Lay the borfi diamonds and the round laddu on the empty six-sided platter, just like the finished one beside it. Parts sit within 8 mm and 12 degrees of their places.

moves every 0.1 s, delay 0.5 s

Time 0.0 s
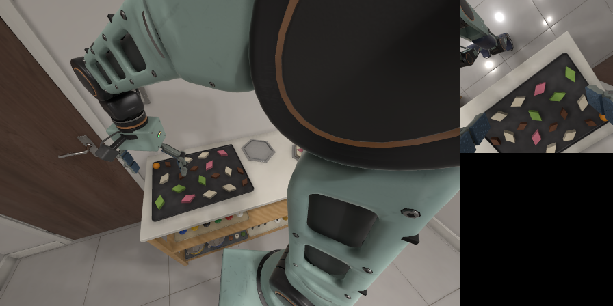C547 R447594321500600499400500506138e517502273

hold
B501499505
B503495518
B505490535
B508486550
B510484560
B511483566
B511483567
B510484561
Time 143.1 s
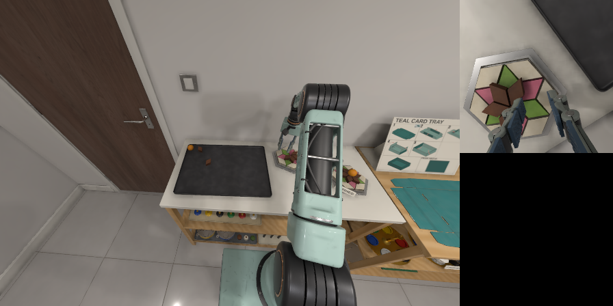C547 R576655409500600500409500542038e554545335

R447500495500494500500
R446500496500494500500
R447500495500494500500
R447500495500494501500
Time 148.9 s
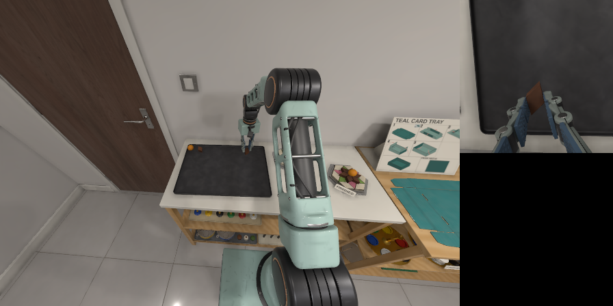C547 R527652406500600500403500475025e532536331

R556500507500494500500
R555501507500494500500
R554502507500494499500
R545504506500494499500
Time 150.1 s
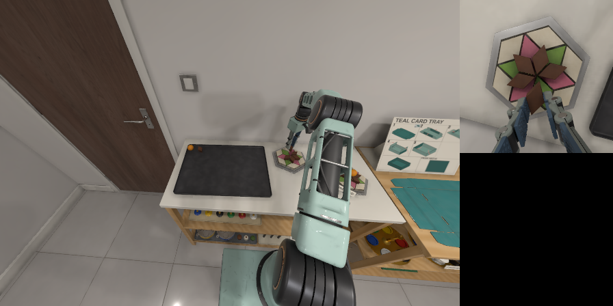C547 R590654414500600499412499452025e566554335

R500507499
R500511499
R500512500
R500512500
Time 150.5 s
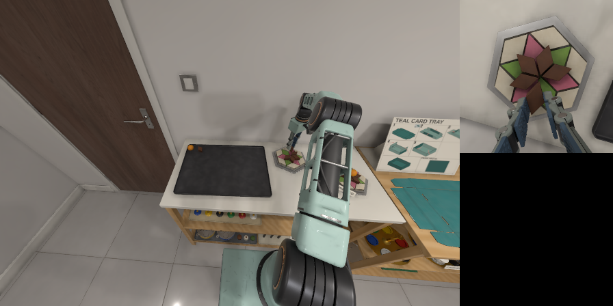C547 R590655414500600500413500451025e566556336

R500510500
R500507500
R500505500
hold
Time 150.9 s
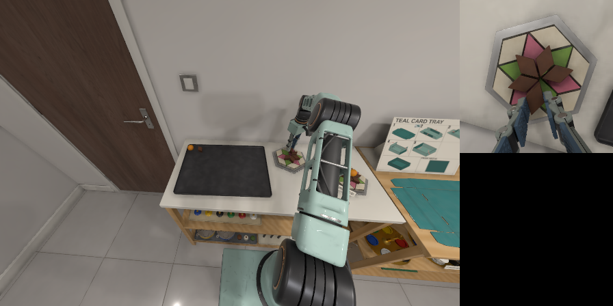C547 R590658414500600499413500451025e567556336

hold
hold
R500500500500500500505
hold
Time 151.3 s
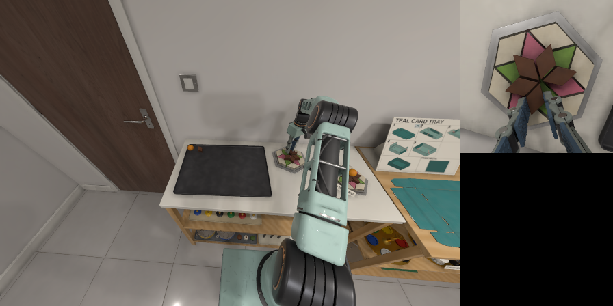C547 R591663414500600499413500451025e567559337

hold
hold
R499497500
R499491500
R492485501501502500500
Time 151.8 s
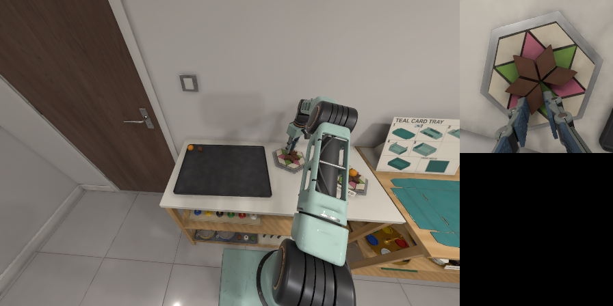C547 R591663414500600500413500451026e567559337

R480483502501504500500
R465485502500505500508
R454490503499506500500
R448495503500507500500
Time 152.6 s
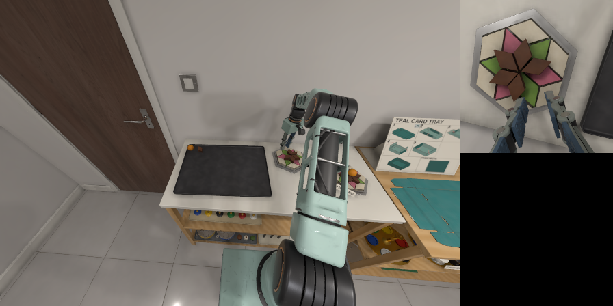C547 R582656415500600500411500455030e562552336

R446500503500506501500
R447500504500506500500
R446500504500506500500
R446500503500506500500
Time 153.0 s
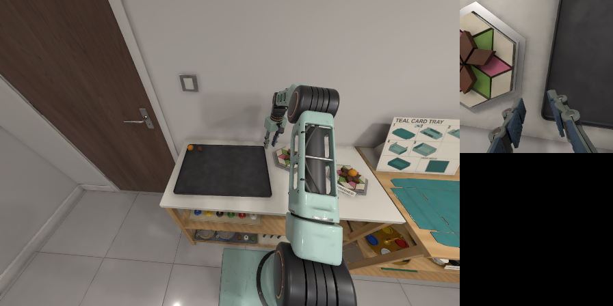C547 R559655416501600500407501464038e550548337

R446500503500507501500
R447501504500507501500
R448502504500506500500
R453504504501506500500
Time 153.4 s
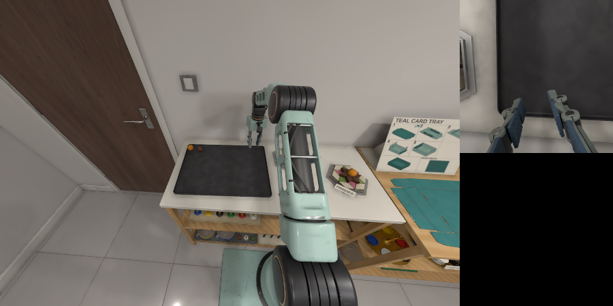C547 R533655418501600500403501474038e538548338

R461506502501506501500
R473508502500506501500
R485509502500505500500
R493508501
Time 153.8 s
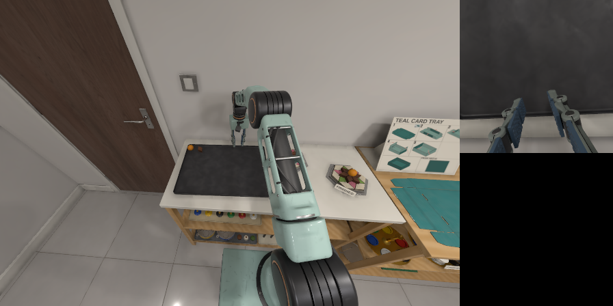C547 R509655419500600500401500484038e525552339

R497503500
hold
hold
hold
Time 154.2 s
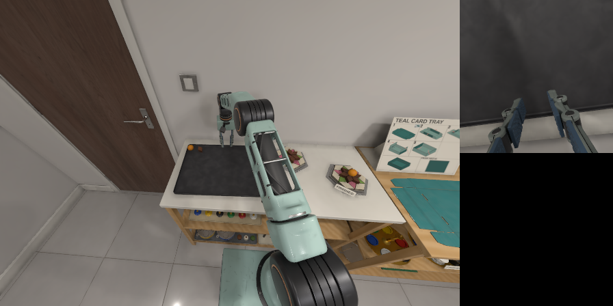C547 R495658420500600500400500493038e516558340

B500502500
B500506500
B500512500
B500518500
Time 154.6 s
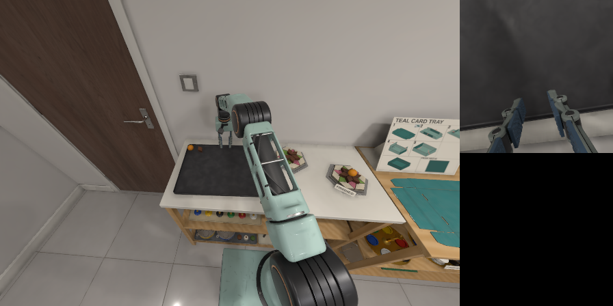C547 R493659420500600500400500494038e515560340

B500524500
B500528500
B500532500
B500534500
B500534500
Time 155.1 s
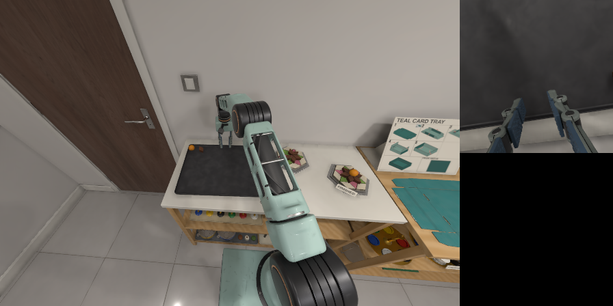C547 R493659420500600500400500494038e514560340

B500534500
B500533500
B500531500
B500527501
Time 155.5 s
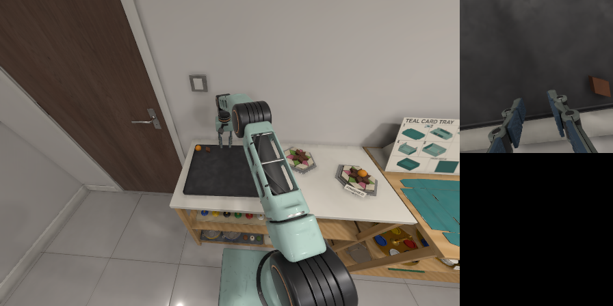C547 R493659420500600500400500494038e514560340

B500522501
B500517500
B500511500
hold
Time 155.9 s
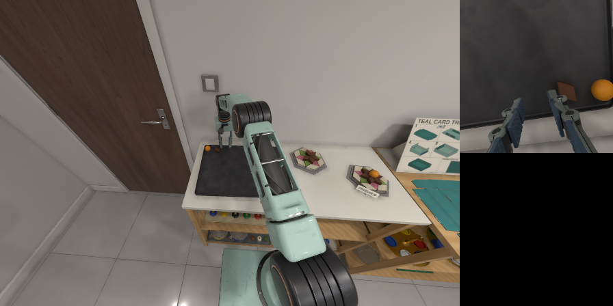C547 R494659420500600500400500494038e515560340

hold
hold
hold
hold
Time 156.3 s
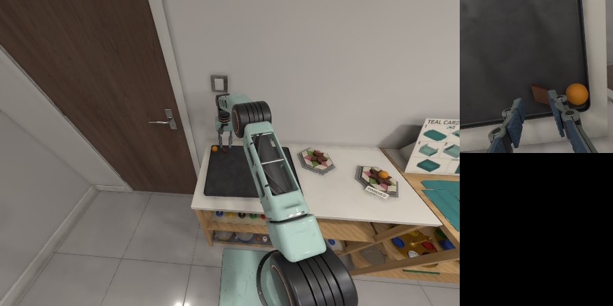C547 R494659420501600500400501494038e515560340

R499506501
R498511502
R498515501500501500500
R499514501
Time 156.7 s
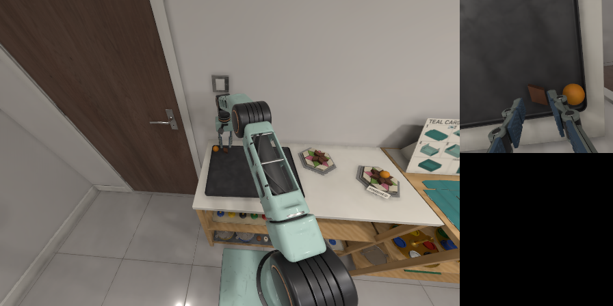C547 R493659420500600500400500494038e514560340

R500512500
R500508501500500500492
R500505500
hold
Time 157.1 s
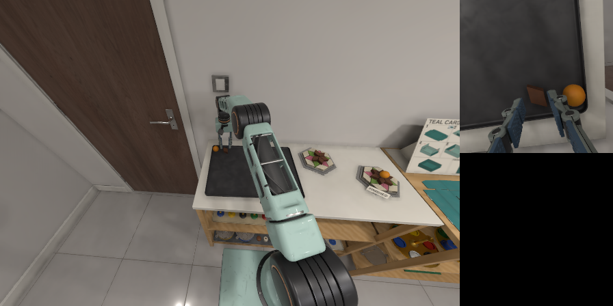C547 R493662421500600500400500494038e514562341

R500501500
hold
R500500500500500500493
hold
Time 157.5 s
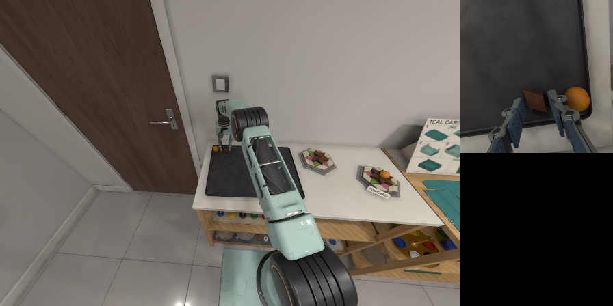C547 R493667421500600500400500495038e514565342

hold
hold
R500500500500500500497
hold
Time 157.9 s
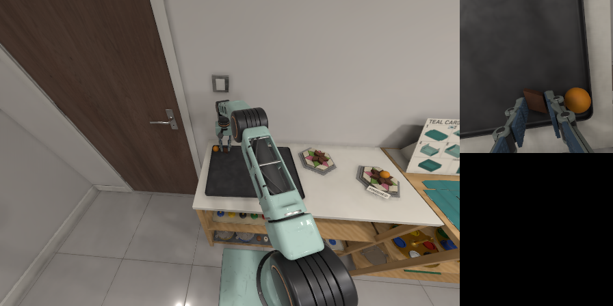C547 R493667421500600500400500495030e514566342

hold
R500494500
R501486500
R506475499500498500500
R514468498500496500500
R530470497500496500500
R545477495500496500500
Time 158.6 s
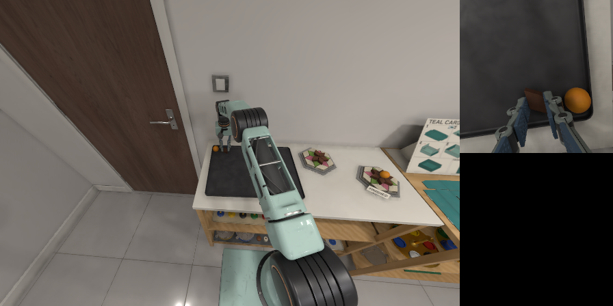C547 R493667421500600500400500495025e514566342

R554488494499495500500
R555495494499495500500
R555499494500495500500
R556499494500495500500
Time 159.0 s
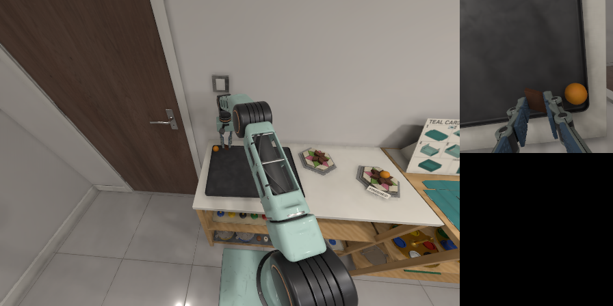C547 R495660421500600500400500493025e516559340

R557499494499495500500
R556500494499495500500
R556501494500495499500
R556500494500495499500
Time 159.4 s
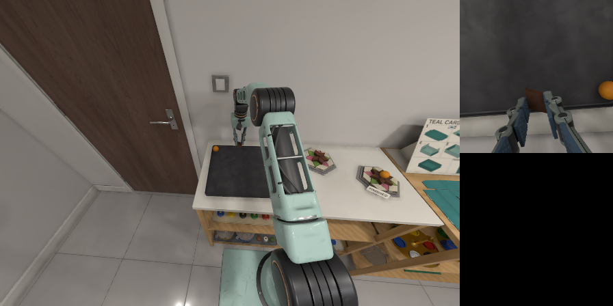C547 R517651418500600500401500485025e527548338

R556500494500495499500
R556500494500496500500
R556500493500496500500
R556500494499495499500
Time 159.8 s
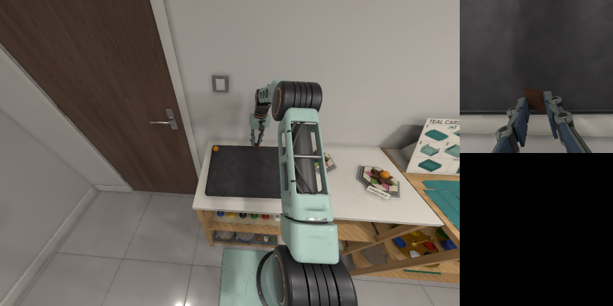C547 R541651416499600500403499478025e540545336

R555500494499495499500
R555500495500495500500
R556500494500495500500
R556500494500495499500
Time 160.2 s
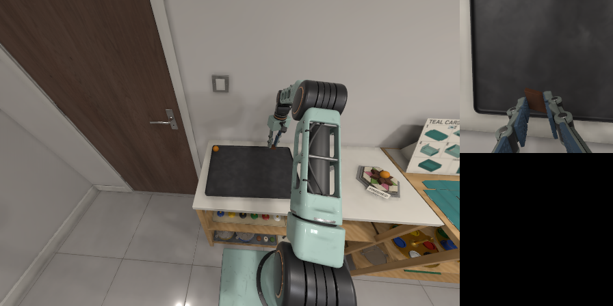C547 R562651414500600500404500471025e553545334

R553501494500496499500
R551502495500496500500
R546504495500495500500
R537506496500495499500
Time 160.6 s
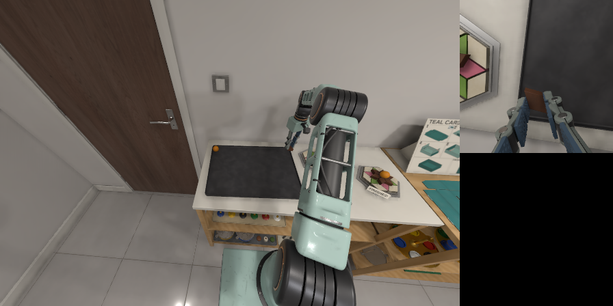C547 R590651411500600500407500464025e565549333

R523507498501496499500
R512507499500497499500
R505505500
hold
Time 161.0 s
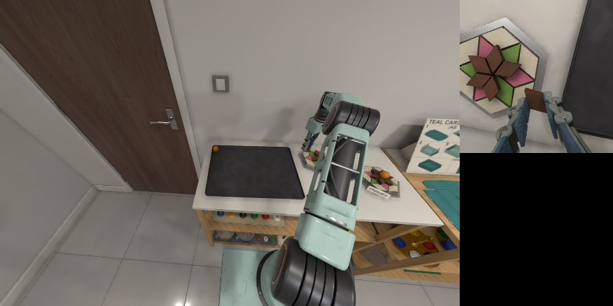C547 R610651408500600500409500458025e577558332

R500500500
hold
hold
R500502501501499501500
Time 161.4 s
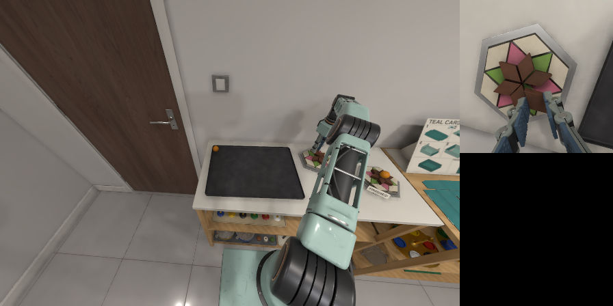C547 R625654407500600500413500452025e582567332

R500505501
R500509500
R499511500
R500510500
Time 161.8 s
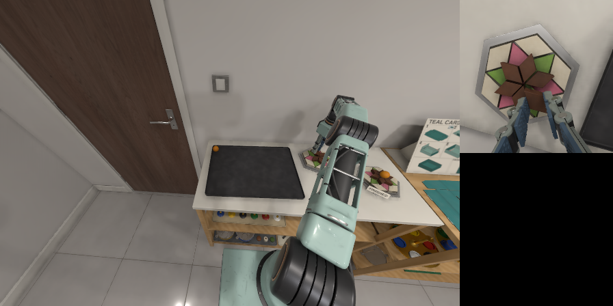C547 R625655407501600500413500451025e582568332

R500508501
R500505501
R500504500
hold
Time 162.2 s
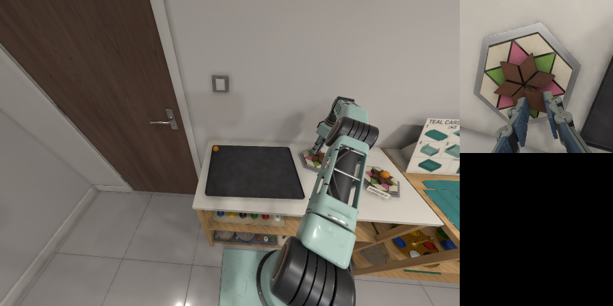C547 R625657407500600501413500451025e583568332

hold
hold
R500500500500500500505
hold
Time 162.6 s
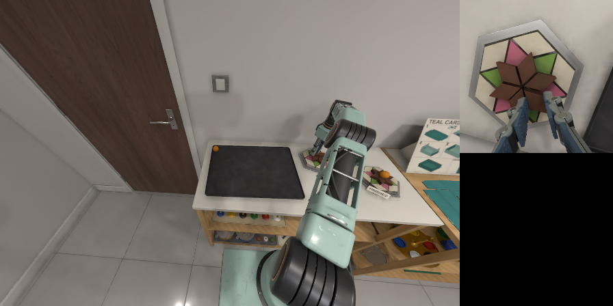C547 R625661407500600500413500451025e583571332

hold
hold
R499499500
R499494500
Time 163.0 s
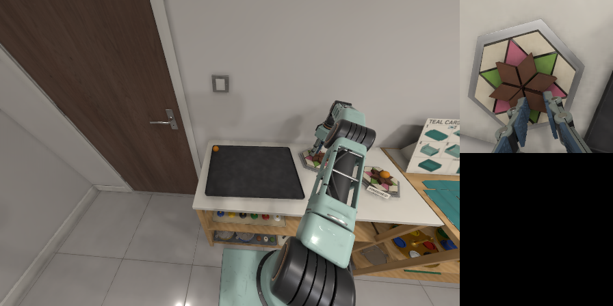C547 R625661407500600501413500451025e583571332

R496488501500500500520
R484484502
R470484503500501500500
R457489505500502500500
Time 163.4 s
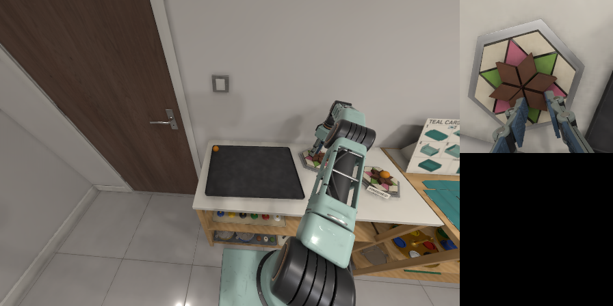C547 R625661407500600500413500451030e583571333

R450494506
R445498506500501500500
R445499506500502500500
R445499506
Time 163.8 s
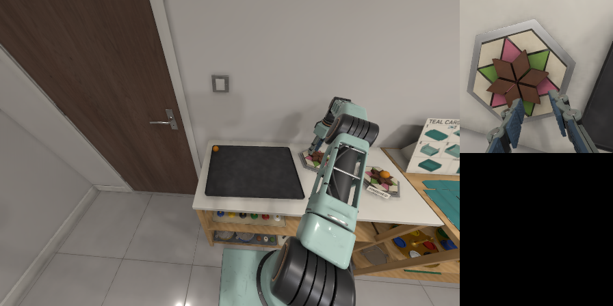C547 R620656408500600501413500451047e581566332

R446500506500501501500
R445500506500502501500
R445500506
R444500506499501500500
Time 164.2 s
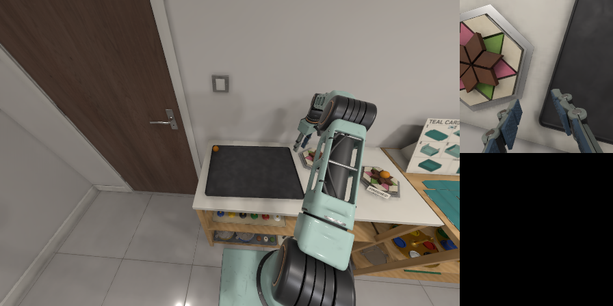C547 R598654410500600501412501453050e571553333

R444500507500501500500
R444500507500502501500
R446500506500502501500
R445500506
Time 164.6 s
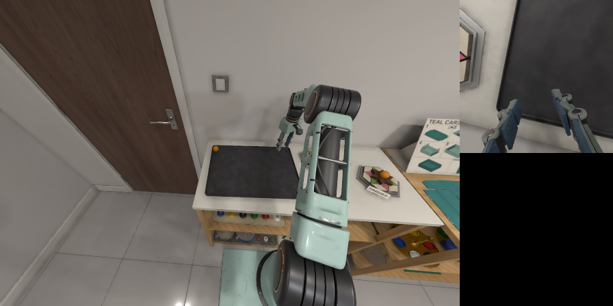C547 R575654413500600501411500455050e560547334

R445500507500501500500
R445500507500502500500
R445500506
R444500506500501501500
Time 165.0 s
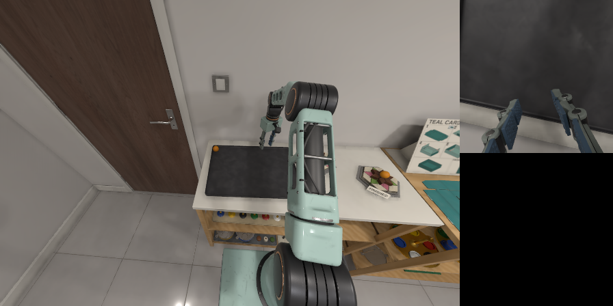C547 R550654415500600500410500457050e548546336

R445500506500502501500
R445501506
R445501506501501500500
R446501507501501500500
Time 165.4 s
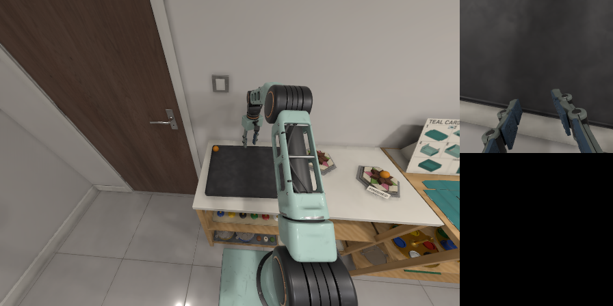C547 R526654418500600500409500459050e535548338

R448503506500502500500
R456507505500502501500
R466509504
R479510503501501500500
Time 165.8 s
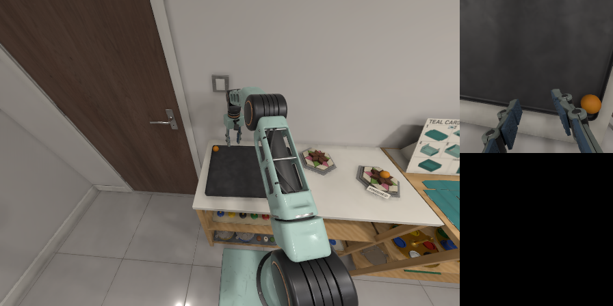C547 R502654421500600500408500461050e523554340

R489510502
R496507501
R500502501500500501500
hold
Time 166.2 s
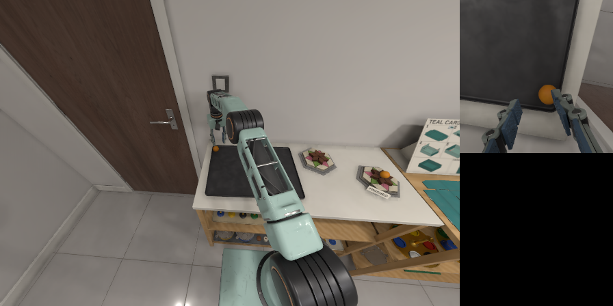C547 R482656423500600500407500464050e511567341

hold
R500506500
R500512500
R501516500
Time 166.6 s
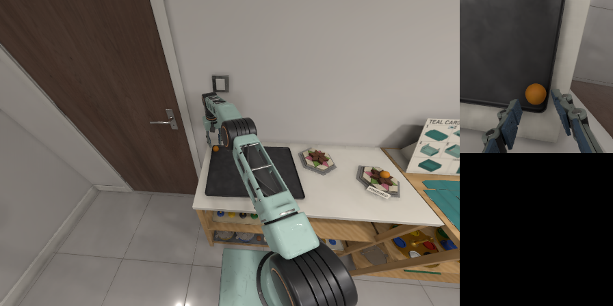C547 R477659424500600500407500464050e507574342

R500516500
R500513500
R500509500500501500492
R500504500
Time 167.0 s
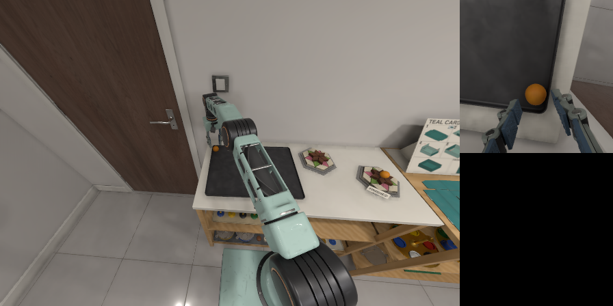C547 R477660424500600500407500464050e507575342

R500503500500500500500
hold
hold
R500500500500500500492
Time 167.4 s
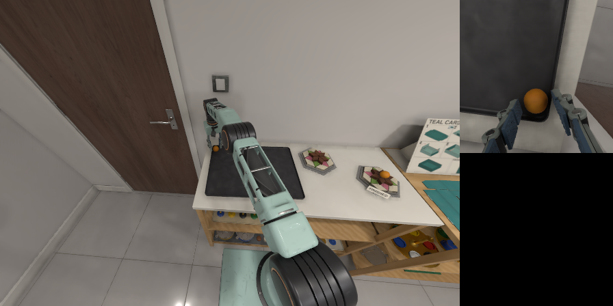C547 R478667424500600500406500465050e507578343

hold
hold
hold
R500500500500500500497
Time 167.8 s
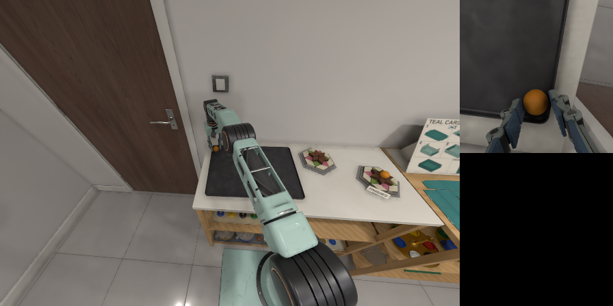C547 R478668424500600500406500465042e507579343

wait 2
R500494500
R501486500
R506475499
R513468498
R528469496
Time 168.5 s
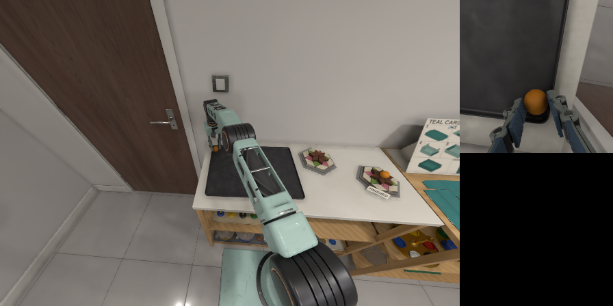C547 R477668424500600500406500465035e507579343

R543476494
R553486493
R554494493
R555498493
